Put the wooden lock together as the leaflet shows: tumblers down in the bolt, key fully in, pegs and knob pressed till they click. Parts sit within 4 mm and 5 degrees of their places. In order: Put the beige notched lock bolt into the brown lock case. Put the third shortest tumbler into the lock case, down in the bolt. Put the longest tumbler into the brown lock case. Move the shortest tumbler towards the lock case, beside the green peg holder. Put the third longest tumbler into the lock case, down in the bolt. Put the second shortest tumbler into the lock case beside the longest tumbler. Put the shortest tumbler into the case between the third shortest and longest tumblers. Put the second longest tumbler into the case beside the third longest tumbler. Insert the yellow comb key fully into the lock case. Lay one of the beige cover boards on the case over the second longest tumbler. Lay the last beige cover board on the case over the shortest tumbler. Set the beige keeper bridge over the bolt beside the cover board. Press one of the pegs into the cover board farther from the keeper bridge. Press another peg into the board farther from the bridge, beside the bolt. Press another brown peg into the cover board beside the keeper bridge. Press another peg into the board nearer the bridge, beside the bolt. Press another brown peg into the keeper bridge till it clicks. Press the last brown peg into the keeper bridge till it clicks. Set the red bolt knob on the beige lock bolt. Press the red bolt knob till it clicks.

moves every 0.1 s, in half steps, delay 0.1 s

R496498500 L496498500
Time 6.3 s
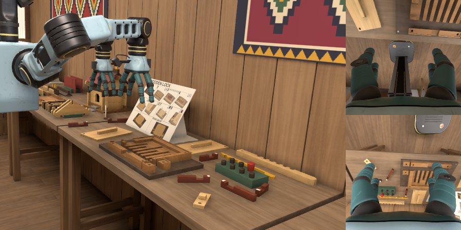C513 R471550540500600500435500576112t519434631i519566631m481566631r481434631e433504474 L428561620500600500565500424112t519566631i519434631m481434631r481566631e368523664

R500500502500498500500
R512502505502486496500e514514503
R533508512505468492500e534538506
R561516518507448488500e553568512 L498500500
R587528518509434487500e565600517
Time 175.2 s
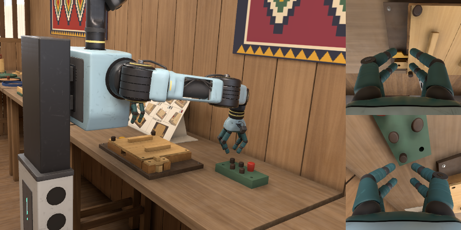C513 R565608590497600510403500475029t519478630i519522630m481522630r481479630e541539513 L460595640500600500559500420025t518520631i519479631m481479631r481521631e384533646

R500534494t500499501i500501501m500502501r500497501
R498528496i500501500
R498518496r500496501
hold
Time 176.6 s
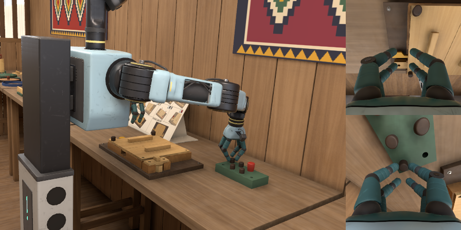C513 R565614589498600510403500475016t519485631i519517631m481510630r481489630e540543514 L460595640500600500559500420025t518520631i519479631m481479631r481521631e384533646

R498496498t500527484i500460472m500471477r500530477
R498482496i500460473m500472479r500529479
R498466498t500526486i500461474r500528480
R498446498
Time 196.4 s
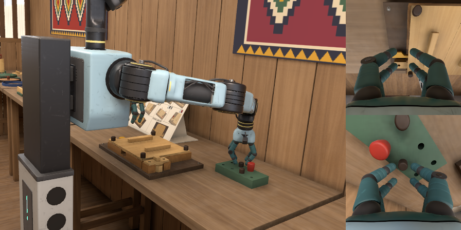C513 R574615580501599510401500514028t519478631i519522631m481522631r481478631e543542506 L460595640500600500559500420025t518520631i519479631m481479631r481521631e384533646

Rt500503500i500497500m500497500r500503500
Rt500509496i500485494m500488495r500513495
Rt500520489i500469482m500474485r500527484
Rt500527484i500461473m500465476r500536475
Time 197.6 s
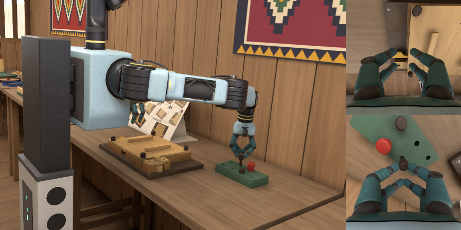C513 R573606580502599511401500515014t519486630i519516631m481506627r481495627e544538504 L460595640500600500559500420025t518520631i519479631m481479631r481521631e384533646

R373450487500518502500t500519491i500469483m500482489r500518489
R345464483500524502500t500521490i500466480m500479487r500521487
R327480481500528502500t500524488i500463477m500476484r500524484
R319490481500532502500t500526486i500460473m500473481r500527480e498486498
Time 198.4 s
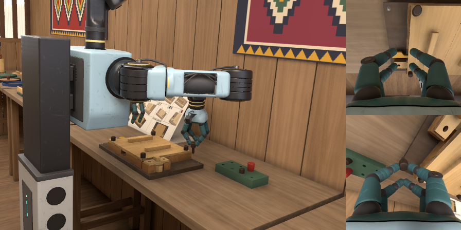C513 R523597576505599510409501542013t519486630i519515631m481505627r481495627e546531498 L460595640500600500559500420025t518520631i519479631m481479631r481521631e384532646

R371510485500516504500e488508551
R407512487500512502500e487508545
R443514490
R470514494t500523488i500463476m500476484r500524483
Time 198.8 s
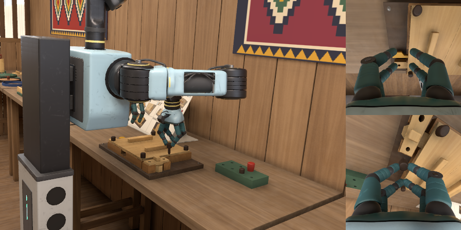C513 R503599574506599509414500551013t519486630i519515631m481505627r481495627e544531506 L460595640500600500559500420025t518520631i519479631m481479631r481521631e384533646

R488510495t500518492i500470483m500484490r500517490
R496506496500500502500t500512496i500479490m500492496r500508496
Rt500511496
Rt500512496
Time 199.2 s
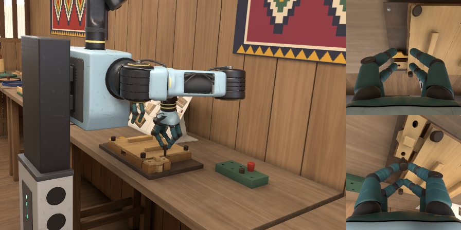C513 R501600573505599509414500551014t519486631i519515631m481506627r481495627e543532508 L460595640500600500559500420025t518520631i519479631m481479631r481521631e384533646

hold
hold
R496502494498500504500i500480491m500492496
R495506490497500508500
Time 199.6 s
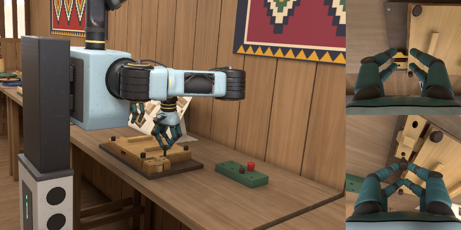C513 R501600573505599509414500551014t519485631i519515631m481506627r481495627e543532508 L460595640500600500559500420025t518520631i519479631m481479631r481521631e384533646

R497512490497500508500
R498514494
R500516496t500512495r500507496
R498516498
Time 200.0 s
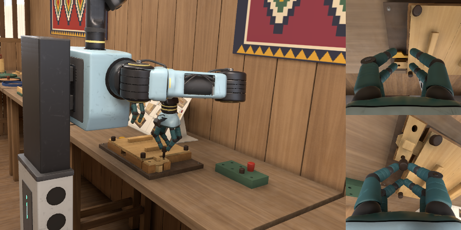C513 R500602572501600507414497551014t519485631i519515631m481506627r481495627e543534507 L460595640500600500559500420025t518520631i519479631m481479631r481521631e384533646

R498512498
hold
R500502496
hold
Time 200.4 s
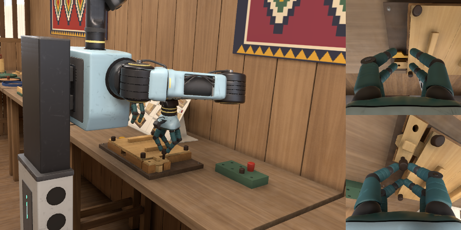C513 R500604572501600507414497551014t519485631i519515631m481506627r481494627e543535507 L460595640500600500559500420025t518520631i519479631m481479631r481521631e384533646

hold
hold
R498510498
R498520498
R498524498
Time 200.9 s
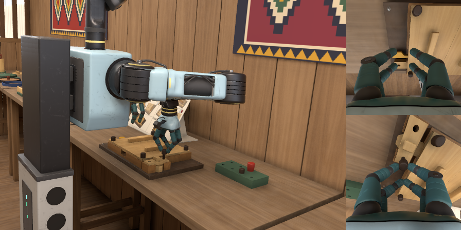C513 R500605572501600507414497551014t519485631i519515631m481506627r481494627e543535507 L460595640500600500559500420025t518520631i519479631m481479631r481521631e384533646

R498524498t500513495i500477489m500490495r500511495
R500524498t500517493i500473486m500485492r500515492
R500524498t500519491i500469482m500482489r500519488
R500526498t500522490i500466480m500478487r500522486
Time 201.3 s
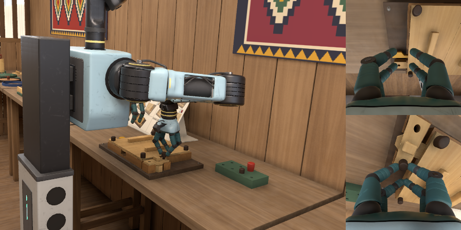C513 R500608572501600507414497551013t518486630i519515630m481506627r481495627e543537507 L460595640500600500559500420025t518520631i519479631m481479631r481521631e384533646

R500528498t500524488i500464477m500475483r500525483
Rt500527485i500461472m500472479r500528479
hold
R498506496t500526486
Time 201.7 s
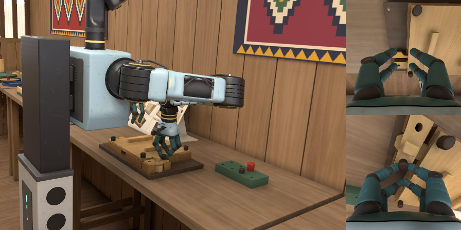C513 R500610572501600507414497551012t518486630i519514630m481505627r481495627e543538508 L460595640500600500559500420025t518520631i519479631m481479631r481521631e384533646

R498498496t500527486i500460472m500472479
Rt500527485i500460471m500471478r500529478
R498498496
hold
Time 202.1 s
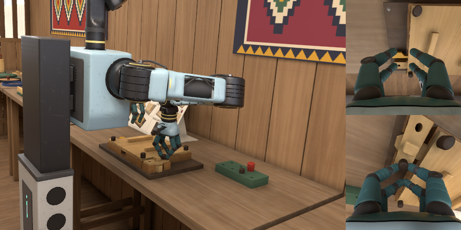C513 R500610572501600507414497551012t518486630i519514630m481505627r481495627e543538507 L460595640500600500559500420025t518520631i519479631m481479631r481521631e384533646

hold
Rt500514494i500477489m500484491r500516491
R498500498t501500500i500501500m500499500r500499500
Rt500498500i500502500m500502500r500498500
Rt500496500i500504500m500504500r500496500
Rt500492500i500508500m500511501r500489501
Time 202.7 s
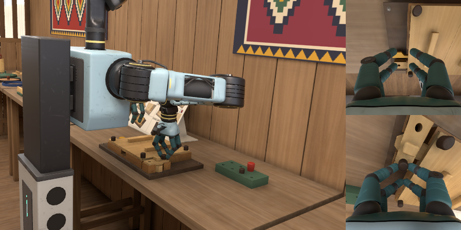C513 R500610572501600507414497551016t518484630i519516630m481506628r481493628e543538507 L460595640500600500559500420025t518520631i519479631m481479631r481521631e384533646

Rt500491500i500509500m500513502r500487502
Rt500494501i500505501m500512503r500487503
R500496496t500498500m500509502
R500478496r500495502
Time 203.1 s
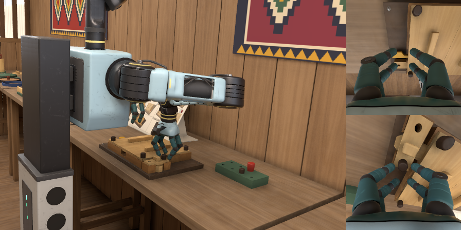C513 R500610572501600507414497551032t518475631i519524631m481518629r481482629e543538507 L460595640500600500559500420025t518520631i519479631m481479631r481521631e384533646

R504460496500498500500t500501500r500497501
R521456493500488500500m500502501
R543466489500474500500
R575478483500450498500r500499500
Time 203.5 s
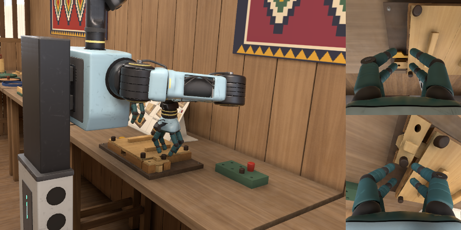C513 R501606572501600507413497550032t518476631i519524631m481523631r481477631e543536506 L460595640500600500559500420025t518520631i519479631m481479631r481521631e384533646

R600490477500428498500
R614496474502408498500e513484427
R616500474502396498500
R612502476502390498500
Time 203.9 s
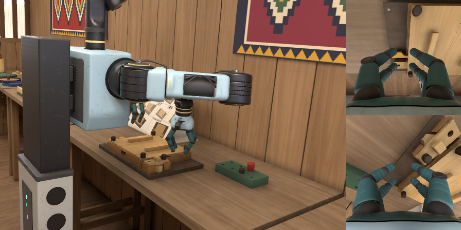C513 R515603569499600508401497517032t518476631i519524631m481524631r481476631e546534496 L460595640500600500559500420025t518520631i519479631m481479631r481521631e384533646

R610502476502386498500
R610504476504386498500
R610504476504386498500
R612504476504386498500
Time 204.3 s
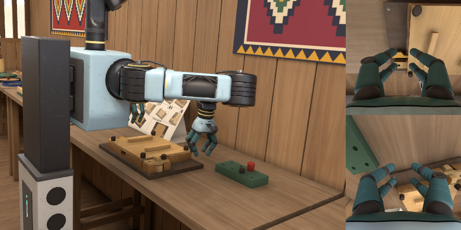C513 R534604566494600507411497455032t518476631i519524631m481524631r481476631e546533487 L460595640500600500559500420025t518520631i519479631m481479631r481521631e384533646

R614504476504388498500
R614504476504396498500
R612504476504408498500
R594502479502432498500
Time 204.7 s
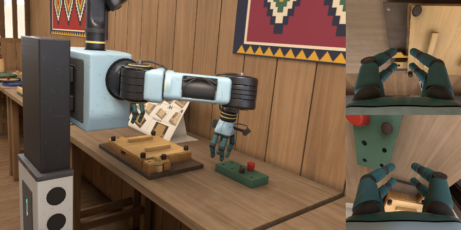C513 R552605562490599504454499411032t518476631i519524631m481524631r481476631e546535485 L460595640500600500559500420025t518520631i519479631m481479631r481521631e384533646

R567502485502454498500
R539502491500474498500
hold
hold
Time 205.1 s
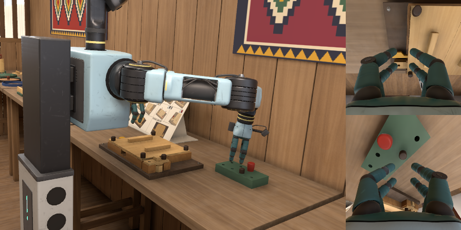C513 R565605559489599502484500401032t518476631i519524631m481524631r481476631e546536487 L460595640500600500559500420025t518520631i519479631m481479631r481521631e384533646

R500498498
hold
hold
R500514498t500502500i500496499m500496499r500504499
R500528498t500505499i500490498m500491498r500509498e499508508
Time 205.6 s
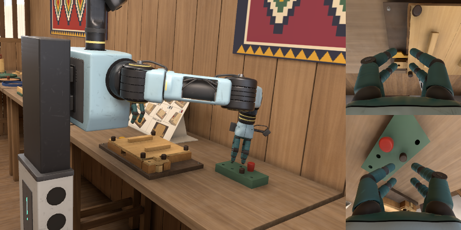C513 R566605559489599501486500401032t518476631i519524631m481524631r481476631e546536487 L460595640500600500559500420025t518520631i519479631m481479631r481521631e384533646

R498540498t500502500i500496499m500496499r500503499e498510506
R498540498t500500501i500502500m500502500r500498500
R498536498t500498501i500505501m500504501r500496501
R498530498
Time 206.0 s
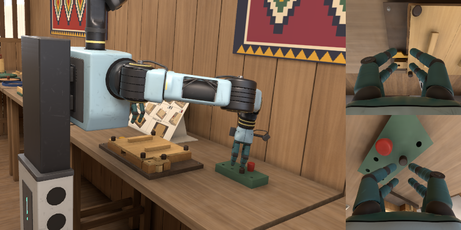C513 R566610559489599501486500401024t518479631i519519630m481519630r481481630e546537488 L460594640500600500559500420025t518520631i519479631m481479631r481521631e384533646

R498518498
R498510498
hold
hold
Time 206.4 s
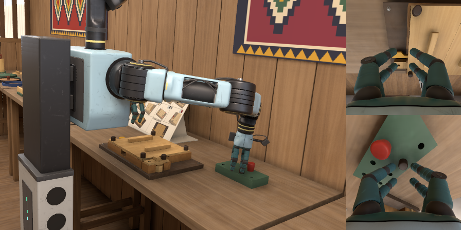C513 R566614559489599501486500401029t518477631i519522631m481522631r481478631e546539489 L460595640500600500559500420025t518520631i519479631m481479631r481521631e384533646

hold
R500500498t500507500i500494500m500494500r500505500
Rt500505499i500495499m500496499r500504499
Rt500514495i500480493m500480493r500519493
Rt500506500i500495500m500495500r500504500
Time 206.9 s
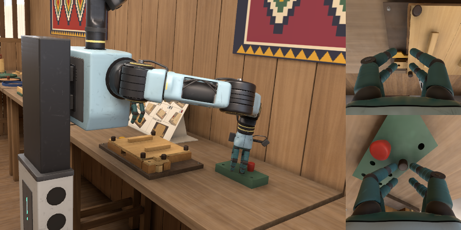C513 R566615559489599501486500401021t518482631i519519631m481519631r481480631e546539489 L460595640500600500559500420025t518520631i519479631m481479631r481521631e384533646

Rt500498501i500502501r500502501
Rm500502503r500498503
Rm500500502r500501502
R500498498t500508498i500490497m500493498r500507498
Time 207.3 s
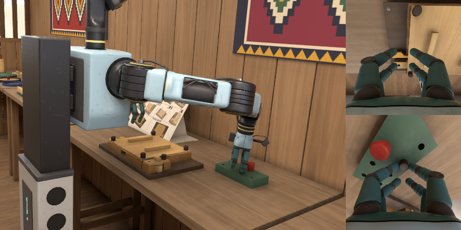C513 R566615559489599501486500401020t518482631i519518631m481513631r481486630e546539489 L460595640500600500559500420025t518520631i519479631m481479631r481521631e384533646

R500484498t500520491i500472486m500476486r500524487
R498468498t500501500i500498500m500499500r500501500
R496446498500498498500t500511496i500481492m500487494r500513494
R492430497500496498500t500521489i500467480m500474483r500526483
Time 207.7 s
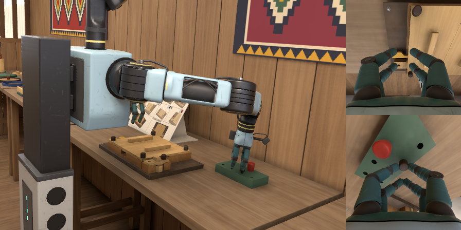C513 R567612559489599501486500401016t518484631i519516631m481506629r481493629e546538489 L460595640500600500559500420025t518520631i519479631m481479631r481521631e384533646

R470418496500486500500t500527485i500461473m500467475r500533475
R444416494500476500500t500525486i500463475m500470477r500530477
R406428491500464500500t500524487i500463476m500470478r500530478
R374442489500452500500i500464477r500529479
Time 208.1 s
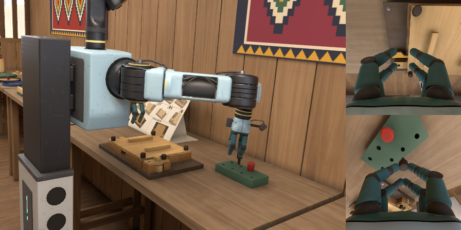C513 R561599559490600501494501400013t518486630i519515630m481504628r481495628e546533485 L460595640500600500559500420025t518520631i519479631m481479631r481521631e384533646

R353462487498442502500t501523488m500471479
R341478486498436502500e500486500
R339490486498430502500e501490512
R337496484498428502500e500488530
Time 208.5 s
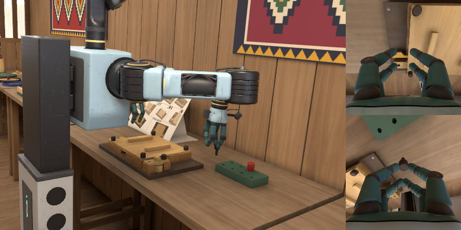C513 R538593557491600498526500403013t519486630i519515630m481504628r481495628e546530482 L460594640500600500559500420025t518520631i519479631m481479631r481521631e384532646

R337500484498428502500
R335502484498430502500
R335504484498432502500
R337508484500436504500
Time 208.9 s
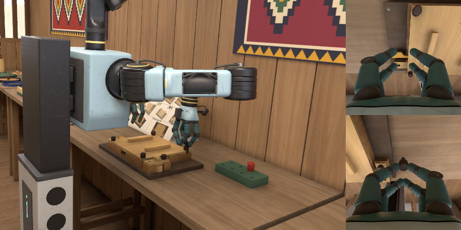C513 R512593555493600494561499421013t519486630i519515630m481504628r481495628e546528488 L460595640500600500559500420025t518520631i519479631m481479631r481521631e384533646

R347516485500444504500
R363522486500454502500
R397530489500468502500t499522489i501464478m500472480r500528480
R432532491500480502500
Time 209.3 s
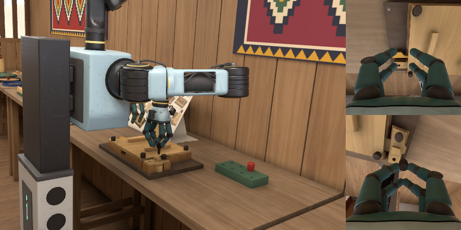C513 R488595553496600491582499443013t519486630i519515630m481504628r481495628e544530503 L460595640500600500559500420025t518520631i519479631m481479631r481521631e384533646

R464528493
R484522495
hold
hold
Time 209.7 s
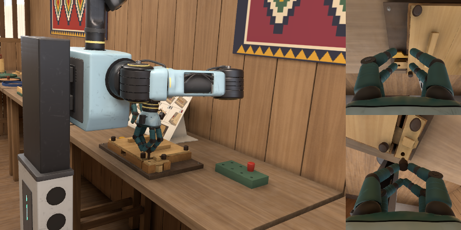C513 R482600553495599491586499448013t518486630i519515631m481504628r481495628e542532510 L460595640500600500559500420025t518520631i519479631m481479631r481521631e384533646

hold
R498500498
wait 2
R502504504502498496500
R503508508503498492500
